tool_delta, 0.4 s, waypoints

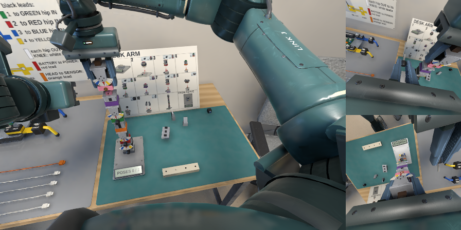R -175 230 352, -1 100 0, -98 -1 -18, 36. L -255 236 304, -15 57 81, 98 1 18, 13. Base. Head -30 45. Camera 561, 0 71 71, 100 0 0

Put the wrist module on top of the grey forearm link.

R499499510503504497490 L500500500500500500487 B500500500 E501500
